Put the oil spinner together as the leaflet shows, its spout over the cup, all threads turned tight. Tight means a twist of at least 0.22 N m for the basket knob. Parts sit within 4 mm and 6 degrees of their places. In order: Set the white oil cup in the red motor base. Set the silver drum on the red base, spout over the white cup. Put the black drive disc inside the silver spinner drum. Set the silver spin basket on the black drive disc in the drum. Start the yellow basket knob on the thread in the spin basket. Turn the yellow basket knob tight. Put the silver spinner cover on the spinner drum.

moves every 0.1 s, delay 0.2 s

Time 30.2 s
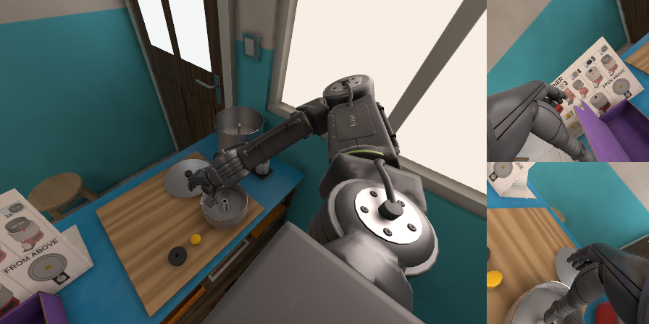C546 R465629329499600503413497549080t512493604i518586605m504585606r489586602l477585587e550557347 L367575235500600500573500432080t513510603i518411604m503410605r489410602l476412586e401547147 E453547

R468540447498494500500e433534499
R470538450499494500500
R474533456499495500500
R478528463499495500500
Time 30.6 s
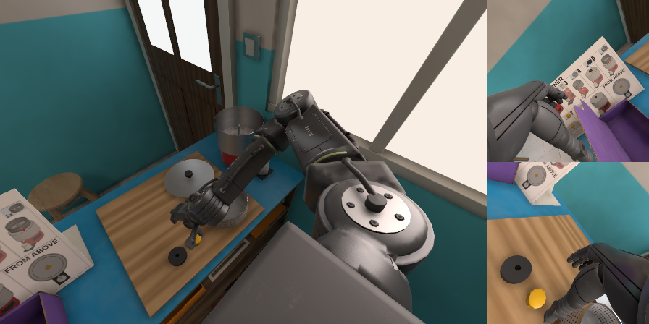C546 R455642313500600501410499543080t512493604i518586605m504585606r489586602l477585587e532565349 L367575235500600500573500432080t513510603i518411604m503410605r489410602l476412586e401547147 E453547

R486523475
R492519485
R498513494
Re495502498
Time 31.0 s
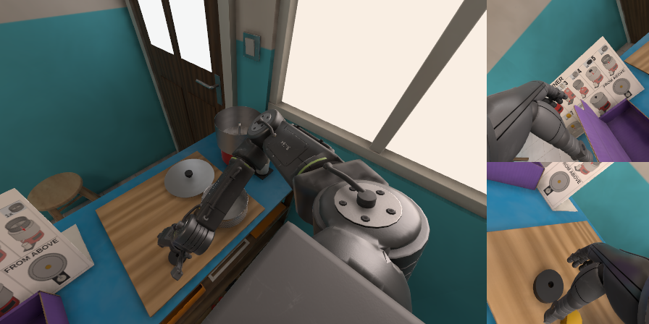C546 R448652301500600500408500538080t512493604i518586605m504585606r489586602l477585587e516577344 L367575235500600500573500432080t513510603i518411604m503410605r489410602l476412586e401547147 E453547

hold
hold
hold
R501506500t500503500i500496500m500499499r500497500l500498501
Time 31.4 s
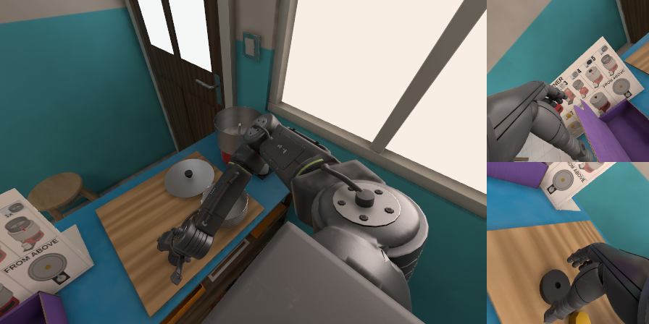C546 R447654300500600500408500538080t512493604i518586605m504585606r489586602l477585587e514578343 L367575235500600500573500432080t513510603i518411604m503410605r489410602l476412586e401547147 E453547

R501513500t500505500i500494500m500496499r500495500l500496502
R501516499r500495500
R501513499t500504500i500495500m500495500r500494500l500497501
R502508499t500504500i500494500m500494500r500494500l500497501
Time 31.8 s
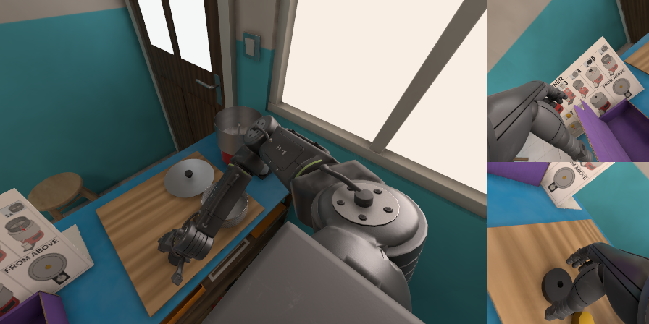C546 R447658300500600500408500538071t513498605i518580605m504582605r489582602l477582589e514580343 L367575235500600500573500432080t513510603i518411604m503410605r489410602l476412586e401547147 E453547

R501504500t500505500i500494500m500494500r500495500
Ri500495500m500495500r500495500l500495502
Rt500504500i500494500m500495500r500495500l500490502
Rt500505500i500494500m500495500r500495500
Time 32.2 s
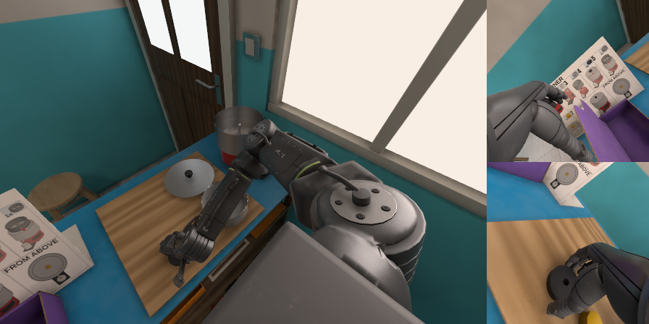C546 R447660300500600500408500538059t513503605i518573605m504576605r489575602l477578590e514581342 L367575235500600500573500432080t513510603i518411604m503410605r489410602l476412586e401547147 E453547

Ri500495500m500495500r500495500
R502499500t500504500i500495500m500495500r500495500l500496500
Rt500499500i500499500m500495500r500495500l500495500
Rt500499500m500495500r500495500
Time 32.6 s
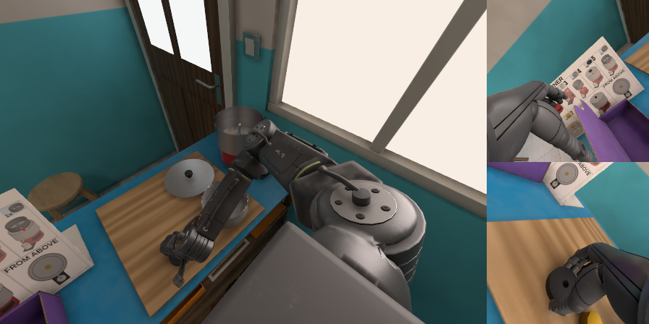C546 R447660300500600500408500538050t513506605i518568605m504570605r489569602l477569592e514581342 L367575235500600500573500432080t513510603i518411604m503410605r489410602l476412586e401547147 E453547

Ri500501500m500498500r500495500l500496500
Rt500507500i500497500m500501500l500499500
Rt501513500i500494500m499500500
Rt501517499i500492500m500498500
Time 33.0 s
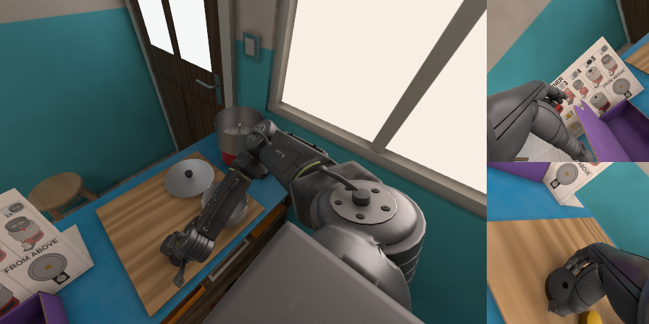C546 R447660300500600500408500538050t513505605i518568605m504568605r489563602l477564592e514581342 L367575235500600500573500432080t513510603i518411604m503410605r489410602l476412586e401547147 E453547

Rt501514499i499492499m500496499
Ri499491499m500494499r500499500l500499500
Rt500513499i499490499
hold
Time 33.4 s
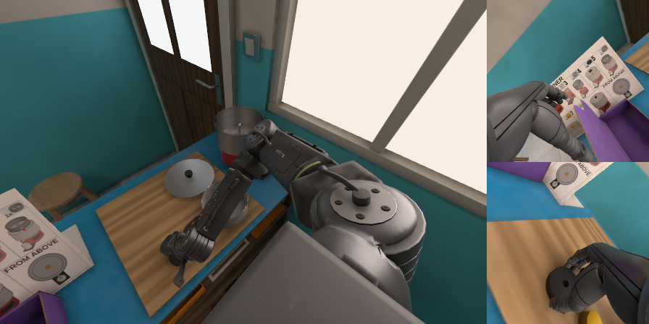C546 R447660300500600500408500538047t513508605i517568606m503568605r489563602l477564592e514581342 L367575235500600500573500432080t513510603i518411604m503410605r489410602l476412586e401547147 E453547

Ri500491499
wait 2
R501486501
R501470504e503480508
R502452513e510465514
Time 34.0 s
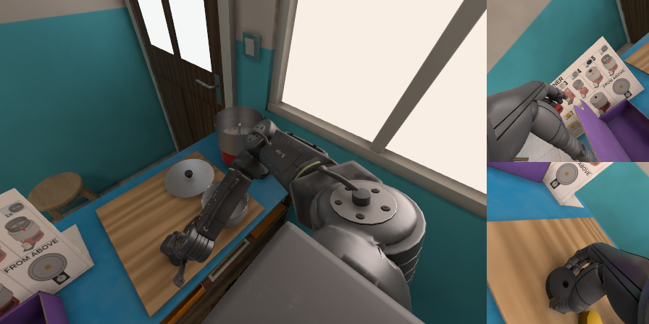C546 R447659300500600500408500538047t513508605i518567606m503568605r489562602l477563592e515581342 L367575235500600500573500432080t513510603i518411604m503410605r489410602l476412586e401547147 E453547

R503441522e517455516
R504433531e526448516
R504429535
R504428537
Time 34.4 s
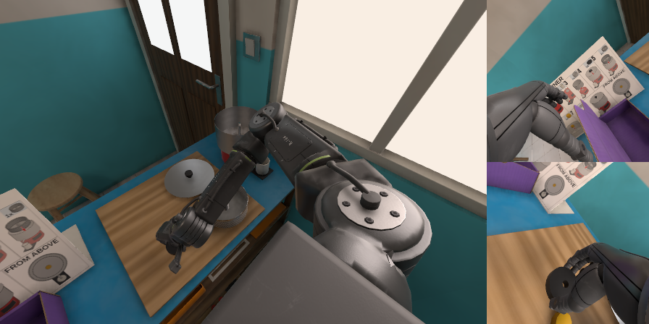C546 R448641307500600500408500538047t513508605i518567606m503568605r489562602l477563592e520568347 L367576235500600500573500432080t513510603i518411604m503410605r489410602l476412586e401547147 E453547

R504427538
R504428539e539454501
R506430541e539459497
R509435547
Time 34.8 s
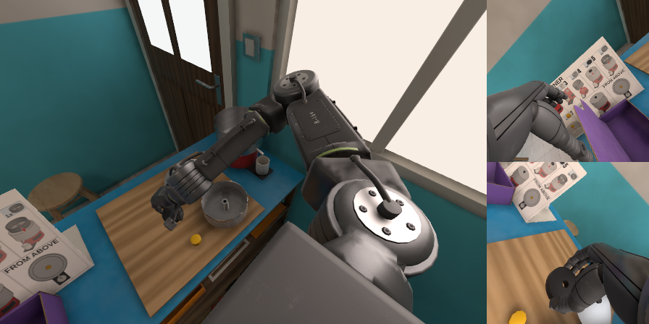C546 R449616320500600500408500538047t513508605i518567606m503568605r489562602l477563592e533551350 L367576235500600500573500432080t513510603i518411604m503410605r489410602l476412586e401547147 E453547

R513443553t499514499
R519456561
R524468567
R528481572
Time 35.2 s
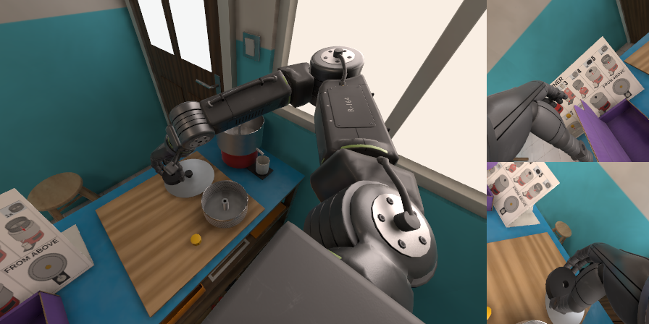C546 R452596338500600500408500538047t512508605i518567606m503568605r489562602l477563592e547542347 L367575235500600500573500432080t513510603i518411604m503410605r489410602l476412586e401547147 E453547

R530491574e527505492
R532498574
R533501574
R534505573
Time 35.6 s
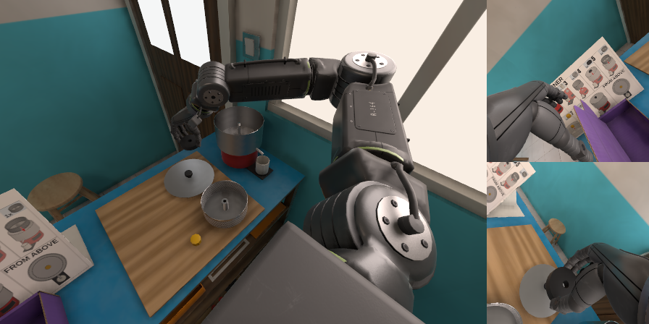C546 R462591363500600499408500538047t512508605i518567605m503568605r489562602l477563592e558544344 L367575235500600500573500432080t513510603i518411604m503410605r489410602l476412586e401547147 E453547

R536509571
R539516568
R541522564e496506502
R542529558
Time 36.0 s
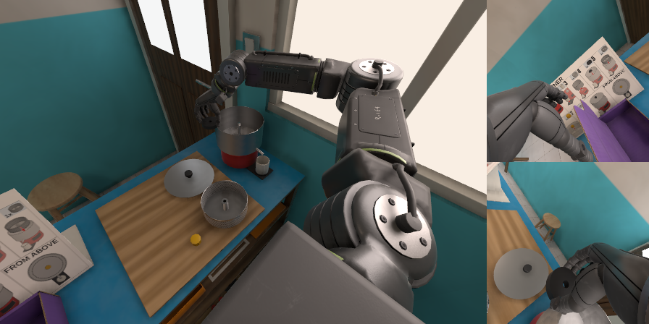C547 R474594388500600499408500538047t512508605i518567605m503568605r489562602l477563592e560547344 L367575235500600500573500432080t513510603i518411604m503410605r489410602l476412586e401547147 E453547

R541532552
R537532544
R531528536t501514499m501495499r500499500
R523524525501499499500
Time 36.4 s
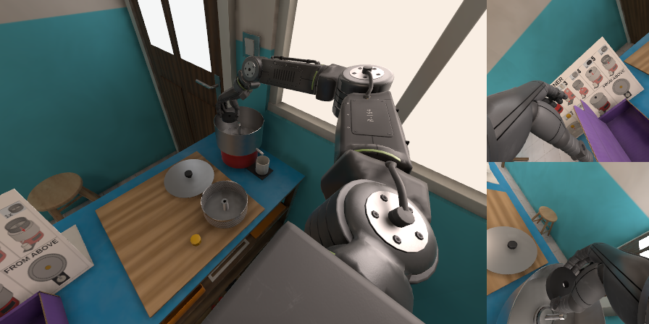C547 R488604407499600499408500538047t512508605i518567605m503568605r489562602l477563592e558550345 L367575235500600500573500432080t513510603i518411604m503410605r489410602l476412586e401547146 E453547

R514520515
R507513506
hold
hold
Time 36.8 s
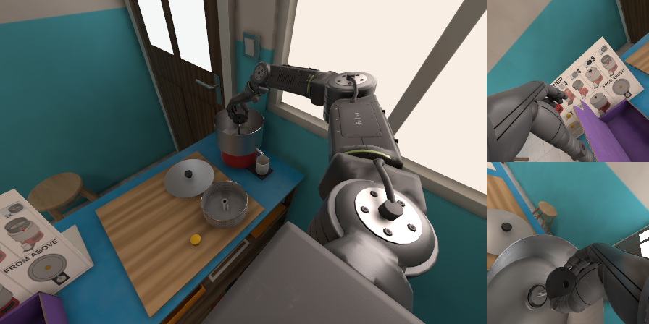C547 R494612415500600500407500537047t512508605i518567605m504568605r489562602l477563592e554554346 L367575235500600500573500432080t513510603i518411604m503410605r489410602l476412586e401547146 E453547

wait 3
R500499498t502514499
R499498497
hold
hold
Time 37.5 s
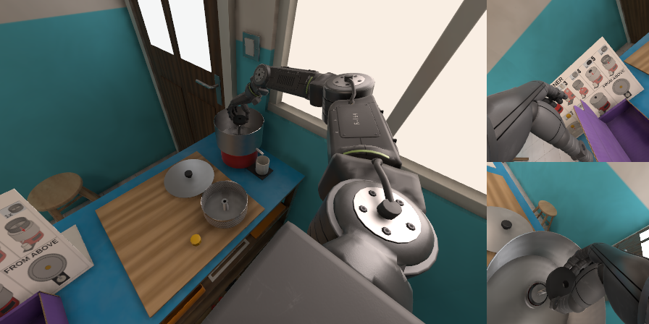C547 R494612415500600500407500537047t512508605i518567605m504568605r489562602l477563592e554554346 L367575235500600500573500432080t513510603i518411604m503410605r489410602l476412586e401547146 E453547

hold
hold
R500500499
R499501500
R499503500
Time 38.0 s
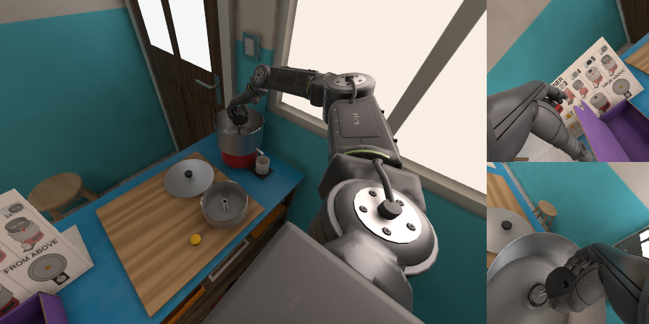C547 R493612414500600500407500537047t513508605i518567605m504568605r489562602l477563592e554554346 L367575235500600500573500432080t513510603i518411604m503410605r489410602l476412586e401547146 E453547

R499504499
R500505499
R501505499
R501505499
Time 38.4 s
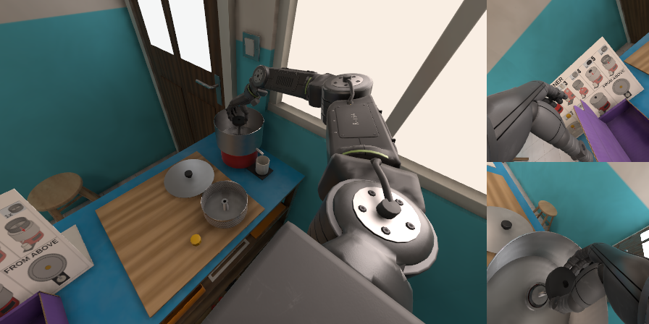C547 R493613415500600500407500537047t513508605i518567605m504568605r489562602l477563592e553554346 L367575235500600500573500432080t513510603i518411604m503410605r489410602l476412586e401547146 E453547

R501505499
R500504499
hold
hold
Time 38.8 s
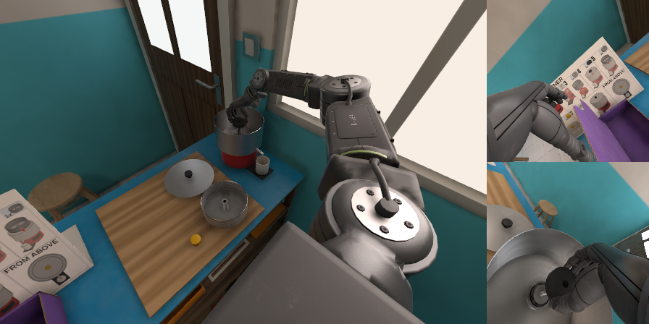C547 R493616415500600500407500537047t513508605i518567606m504568605r489562602l477563592e553555346 L367575235500600500573500432080t513510603i518411604m503410605r489410602l476412586e401547146 E453547

hold
R501510498
R501520498t500514499r500498500
R501530499
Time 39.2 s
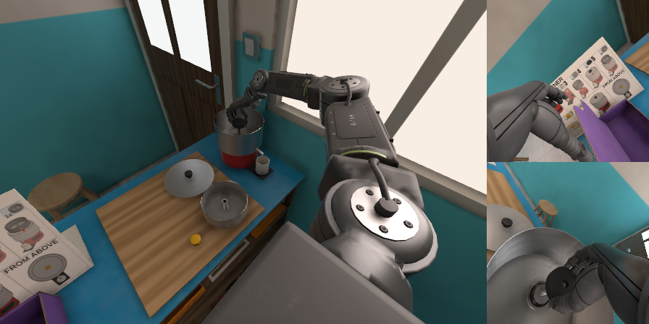C547 R493617415500600500407500537047t513508605i518567605m504568605r489562602l477563592e553556346 L367575235500600500573500432080t513510603i518411604m503410605r489410602l476412586e401547146 E453547

R500533499e488512502
R501530499
R501524499
R501518499
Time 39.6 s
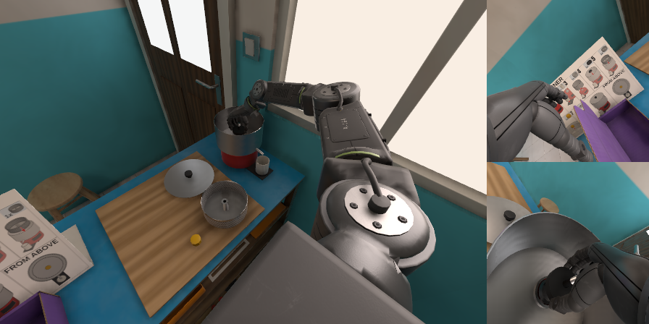C547 R493628415500600500407500537047t513508605i518567605m504568605r489561602l477563592e550560347 L367576235500600500573500432080t513510603i518411604m503410605r489410602l476412586e401547146 E453547

R501512499500501501500
R500507498
hold
hold
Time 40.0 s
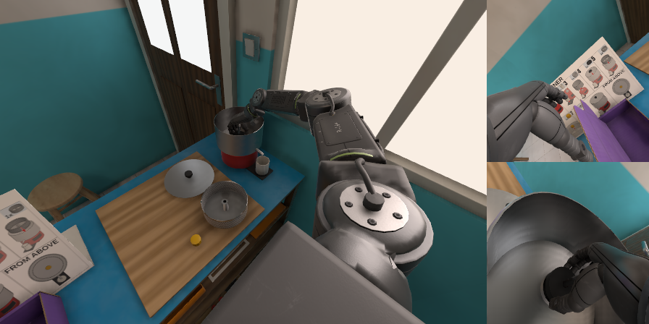C547 R493633415499600500407500538047t513508605i518567605m504568605r489561602l477563592e548563347 L367576235500600500573500432080t513510603i518411604m503410605r489410602l476412586e401547146 E453547

hold
Rt500511499i500494499m500497499r501500500
R501501499t500504500i500498500m500499500r501500500
R501499499t500499500i500501500m500501500r500501500l500501500
R501496499t500499500i500501500m500501500r499501500l500502500
R500484499t500498500i500502500m500502500r499502500l500503500
R500469499t500498500i500503500m500503500r500503500l500503500
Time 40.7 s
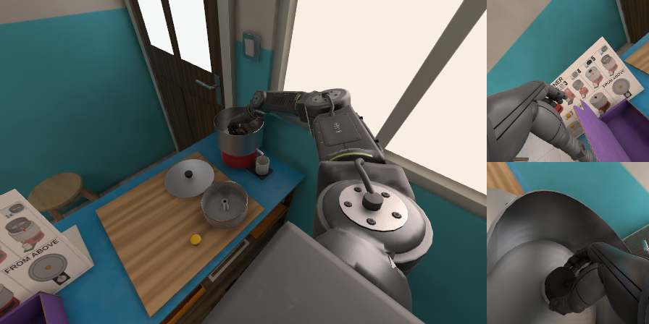C547 R493633415499600500407500538050t513506605i518568605m504569605r489562602l477564592e548563347 L367576235500600500573500432080t513510603i518411604m503410605r489410602l476412586e401547146 E453547

R500450499t500495500i500507500m500507500r500507500l500507500
R500437495500499500500t500490500i500512500m500512500r500516500l500515497
R497437477t500492500r500517500l500514497e528472492 Le500499501
R494444457500498500500t500496500
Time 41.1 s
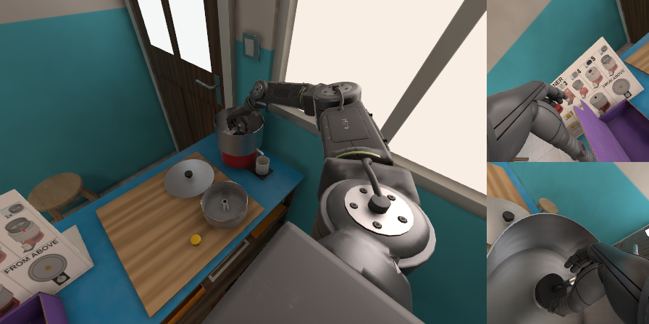C547 R493619414499600500407500538063t512501605i518576606m504576605r489570603l477573592e553557346 L367576235500600500573500432080t513510603i518411604m503410605r489410602l476412586e401547146 E453547

R492456439500497500500
R490466429499497500500l499501500
R489485425499497500500
R488504425499497500500
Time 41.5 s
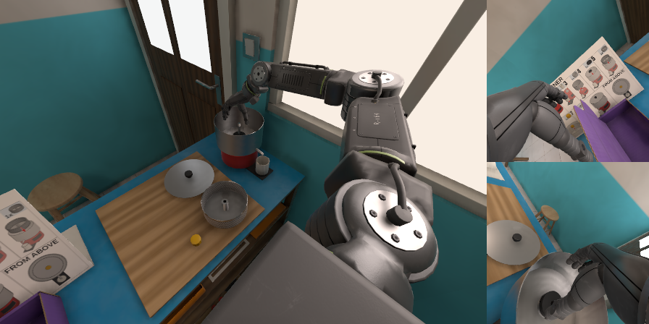C547 R490602397500600500406500535073t512496605i518581605m504582605r489582602l477582589e567551341 L367576235500600500573500432080t513510603i518411604m503410605r489410602l476412586e401547146 E453547

R489526429499496500500
R490541434499496500500
R491553439499496500500
R492558443499496500500
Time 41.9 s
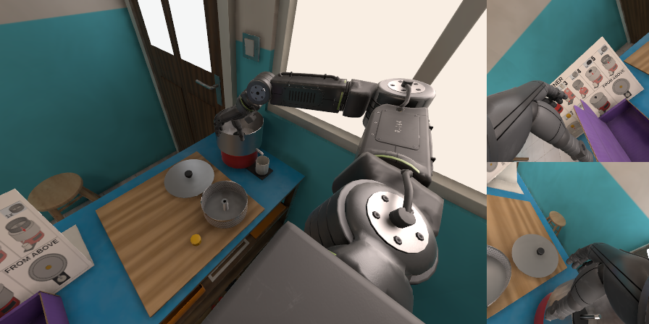C546 R486608373500600501405500532073t512496605i518581605m504582605r489582602l476582589e575553336 L367576235500600500573500432080t513510603i518411604m503410605r489410602l476412586e400547147 E453547

R493558446499496500500
R493555449499496501500
R494548454499496501500
R495541461
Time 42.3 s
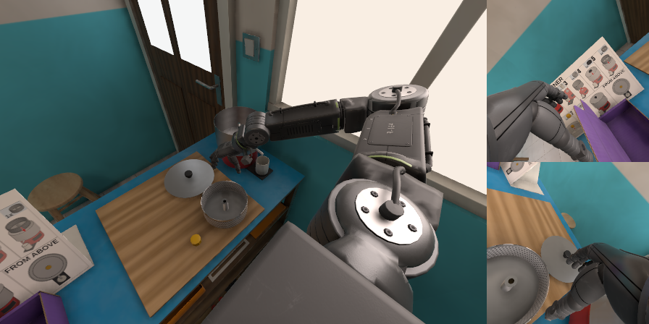C546 R483628355501600500404500528073t512497605i518581605m504582605r489582602l476582589e574556337 L367576235500600500573500432080t513510603i518411604m503410605r489410602l476412586e400547147 E453547

R497533473e484506510
R498525484500499500500
R499515493
hold
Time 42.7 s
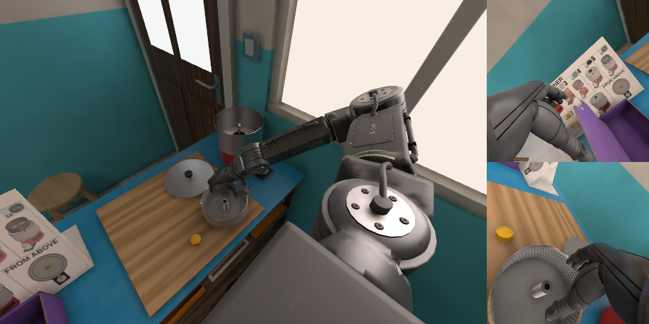C546 R482640344500600500403500526073t512496605i518581605m504582605r489582602l476582589e569558340 L367575235500600500573500432080t513510603i518411604m503410605r489410602l476412586e400547147 E453547

hold
hold
hold
hold
hold
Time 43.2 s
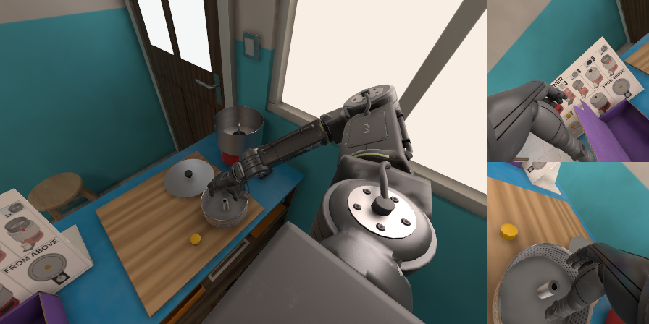C546 R482642344500600500403500525073t512496605i518581605m504582605r489582602l476582589e568558340 L367575235500600500573500432080t513510603i518411604m503410605r489410602l476412586e400547147 E453547

R501499501
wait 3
R501508499t500501500i500498500m500497500r500498500l500498501
R501516499t500507500i500492500m500491500r500492500l501493503
R501522499t500510500i500489500m500488500r500489500l501489503
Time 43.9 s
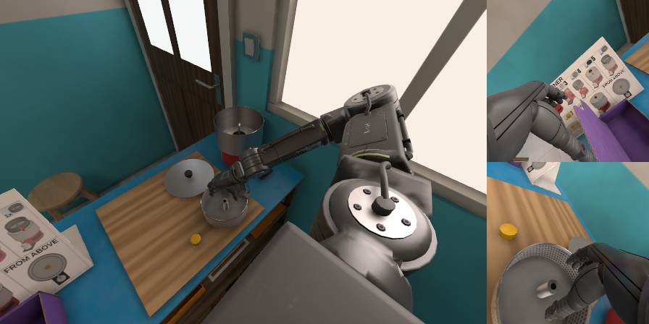C546 R482642344500600500403500525073t512497605i518581605m504582605r489582602l476582589e567558340 L367575235500600500573500432080t513510603i518411604m503410605r489410602l476412586e400547147 E453547

R500522499t500510499i500489499m500488500r500489500l500489502
R501519500t500509499i500490499m500493500r500490500l500494500
R501514499t500508500i500495500m500495500r500495500l500497500
R501508499t500504500i500497500m500496500r500496500l500497500
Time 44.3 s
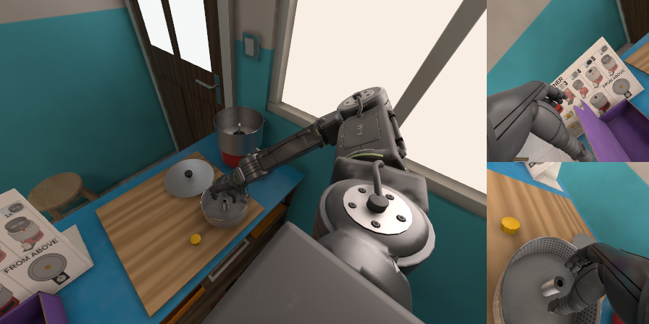C546 R482649344500600500403500525050t513507605i518569605m504569605r489570602l477570592e564561342 L367575235500600500573500432080t513510603i518411604m503410605r489410602l476412586e401547147 E453547

Rt500501500i500500501m499500500
Rt501510499i500494500m500497500
Rt500501500i500499500m500499500
Rt500508499i500495499m500497499
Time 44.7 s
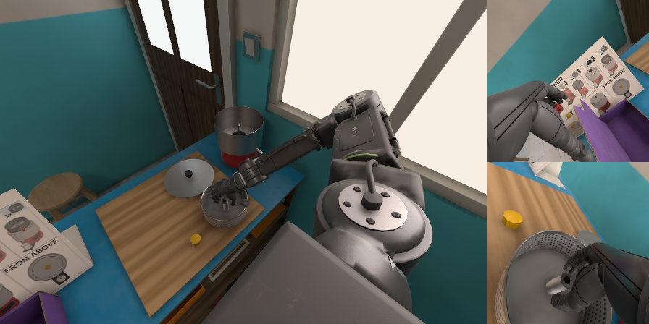C546 R482652344500600500403500525041t513512604i518566605m504565605r489566602l477567592e563562342 L367575235500600500573500432080t513510603i518411604m503410605r489410602l476412586e401547147 E453547

Rt500497500i500502500m500501500
R501500500t500504500i500496500m500496500r500495500l500496500
R501501500
Ri500496500m500496500r500494500l500496500
R501501499t500503500i500496500m500496500r500494500l500496500
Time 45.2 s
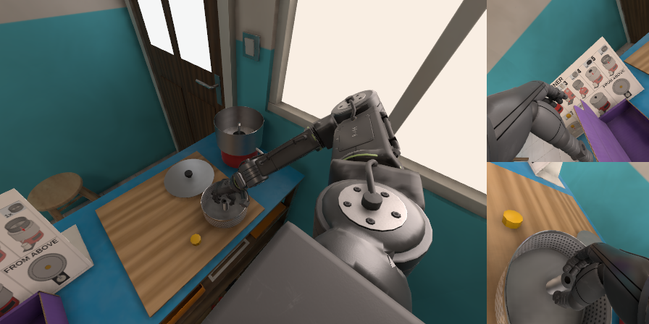C546 R482652344500600500403500525032t513518604i518561605m503563605r489563602l477565592e563562342 L367575235500600500573500432080t513510603i518411604m503410605r489410602l476412586e401547147 E453547

Rt500503500i500496500m500496500r500494500l500496500
Rt500503500i500496500m500496500r500494500l500496500
Rt500503500i500496500m500496500r500494500l500495500
Rt500503500i500501500m500496500r500494500l500495500
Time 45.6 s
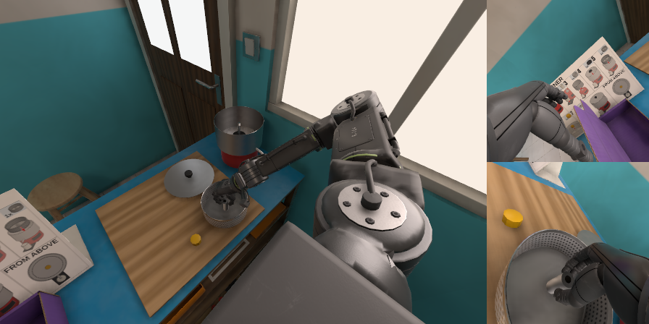C546 R482653344500600500403500525023t513522604i518557605m504558605r489556602l477560592e563562342 L367575235500600500573500432080t513510603i518411604m503410605r489410602l476412586e401547147 E453547

Rt499503500m500496500r500494500l500495500
Rt499499500m500498500r500494500l500494500
Rt500505498i500495499m500499499r500500499l500497500
Rt501512496i499491498m500497498
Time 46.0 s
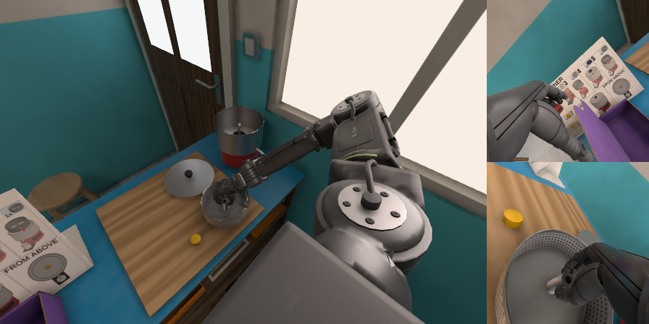C546 R482653344500600500403500525020t513524605i518557605m503554605r489549603l477554592e563562342 L367575235500600500573500432080t513510603i518411604m503410605r489410602l476412586e401547147 E453547

Rt501512497
Rm500497499
Rt501510498
hold
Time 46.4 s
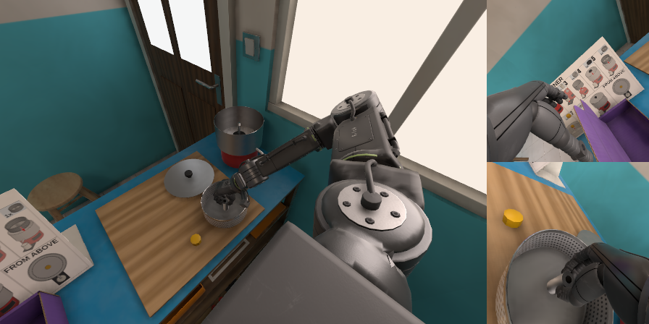C546 R482653344500600500403500525017t513525604i517555605m503554605r489549602l477552592e563563342 L367575235500600500573500432080t513510603i518411604m503410605r489410602l476412586e400547147 E453547

hold
R500487500
R500474501
R501457502t501510497
R501445503500501500500
R502437505500502500500t501511496i500492498
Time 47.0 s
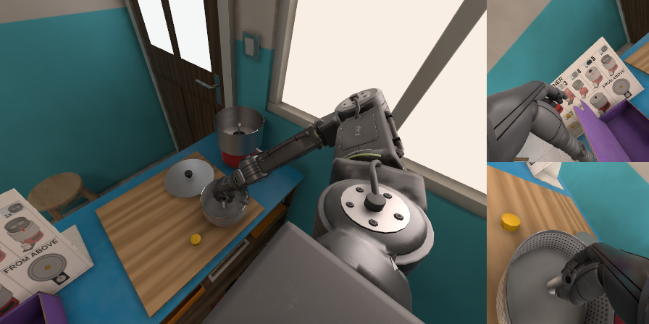C547 R482648344500600500403500525017t513525604i517555605m503555605r489549602l477552592e565561341 L367575235500600500573500432080t513510603i518411604m503410605r489410602l476412586e401547146 E453547

R502434506t501513496i500491498m500496499
R502433507500502500500t501514495i500490497m500495498
R502434507
R502434509500502500500t501515495i499489497m501494498r500499501l500498500
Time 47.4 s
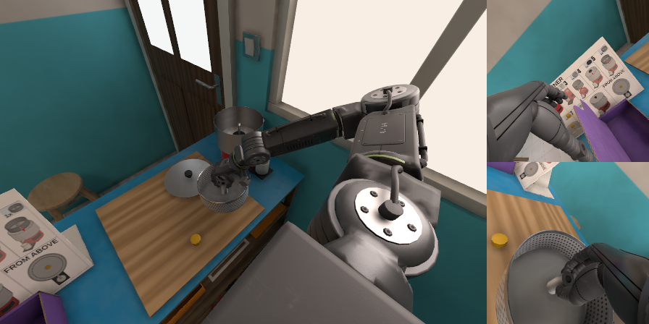C546 R482624347500600500404500528017t513526604i518555605m503554605r489549602l477552592e575555336 L367575235500600500573500432080t513510603i518411604m503410605r489410602l476412586e400547147 E453547

R502435513
R504439521500502501500
R506445531500502500500
R508455543500503500500
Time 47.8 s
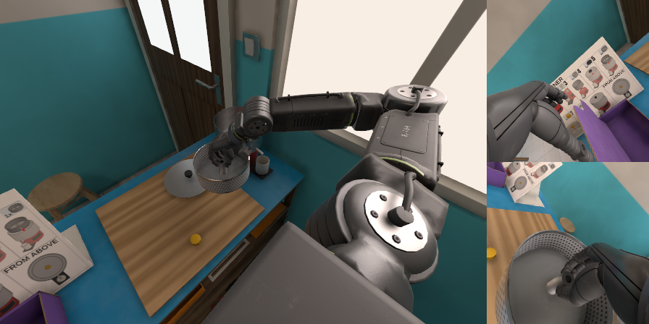C546 R483602351500600500404500529016t513526604i518555606m503554605r489549603l477550592e579554333 L367575235500600500573500432080t513510603i518411604m503410605r489410602l476412586e400547147 E453547

R509466552
R511480558500502500500
R511489562500502500500
R512495563501503500500
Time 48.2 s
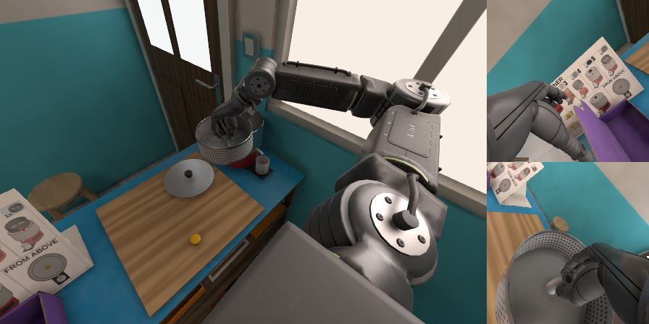C546 R486590368500600499405501532016t513526604i518555606m503554605r489548603l477550592e577552335 L367575235500600500573500432080t513510603i518411604m503410605r489410602l476412586e400547147 E453547

R512499564501503500500e479490513 Le500500501
R512502564501503500500
R512503564
R511509560502503500500
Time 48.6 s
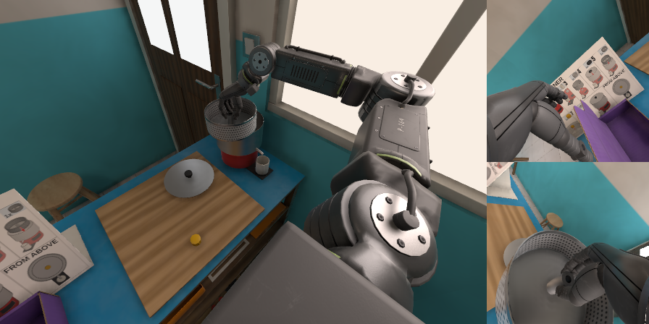C547 R489589390500600499406501534016t513526604i518555606m503554605r489548603l477550592e570549339 L367575235500600500573500432080t513510603i518411604m503410605r489410602l476412586e400547146 E453547

R510515555
R508522544
R507527532501502500500
R505526519
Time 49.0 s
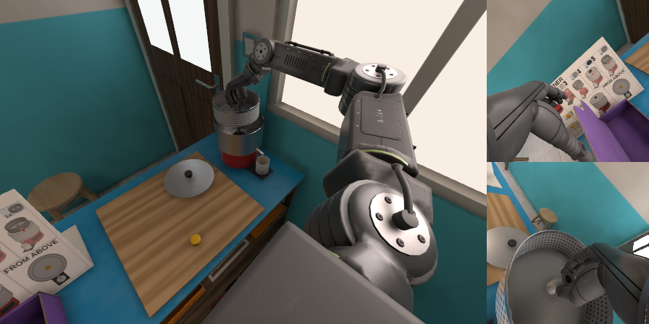C547 R493594410500600499407500536016t513526604i518555606m503554605r489548603l477550592e559548344 L367575235500600500573500432080t513510603i518411604m503410605r489410602l476412586e401547146 E453547

R503522509
R502513503
R501506500
hold
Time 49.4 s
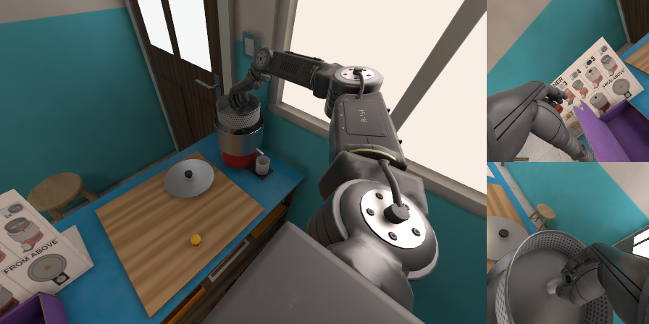C547 R494602415499600499407500538016t513526604i518555606m503554605r489548603l477550592e555551345 L367575235500600500573500432080t513510603i518411604m503410605r489410602l476412586e401547146 E453547

hold
hold
hold
hold
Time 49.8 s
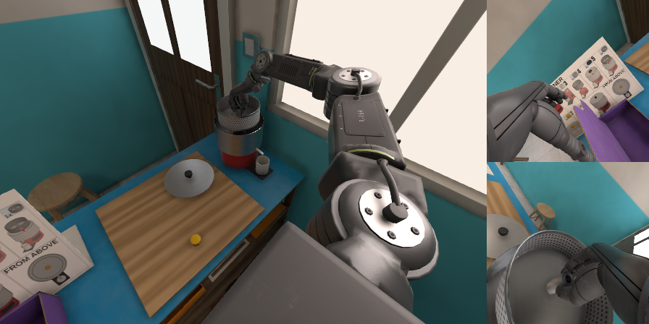C547 R494602415500600500407500538016t513526604i518555606m503554605r489548603l477550592e555551346 L367575235500600500573500432080t513510603i518411604m503410605r489410602l476412586e401547146 E453547

R500498497
hold
hold
hold
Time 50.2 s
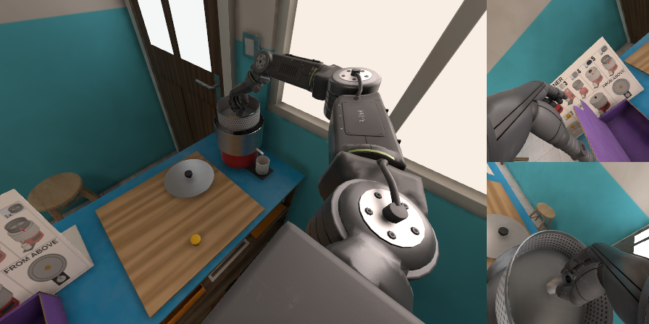C547 R494602415500600500407500538016t513526604i518555606m503554605r489548603l477550592e555551346 L367575235500600500573500432080t513510603i518411604m503410605r489410602l476412586e401547146 E453547

R501498498
R501499497500500501500
R502500497501500502500
R502502497
R502504498500500502500
